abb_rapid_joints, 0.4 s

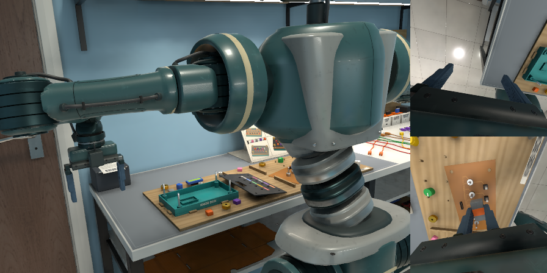R joints 46 69 -59 116 -108 87 -67, 379 -317 78, 0 0 -100, -93 -35 0, 25. L joints 86 85 -97 114 85 -80 29, 360 407 123, 0 -1 -100, 0 -100 1, 110. Torso joints 416. Base. Camera -488 539 448, 86 -45 -24, -48 -88 -6
T_ROB_R: MoveAbsJ [46.4,68.6,-59.5,116.4,-108.1,86.7,-66.6], vmax, fine, tool0;
T_ROB_R: g_MoveTo 24.9;
T_ROB_L: MoveAbsJ [85.7,85.4,-96.9,114.5,85.4,-80.0,29.5], vmax, fine, tool0;
T_ROB_L: g_MoveTo 110.0;
Set_torso [415.8];
Set_base [0.0,0.0,0.0];

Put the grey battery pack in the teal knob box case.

T_ROB_R: MoveAbsJ [50.4,51.0,-63.6,118.1,-113.9,95.4,-45.9], vmax, fine, tool0;
T_ROB_R: g_MoveTo 0.0;
T_ROB_L: MoveAbsJ [85.8,85.4,-96.9,114.5,85.5,-80.0,29.4], vmax, fine, tool0;
Set_base [-0.1,0.0,0.0];
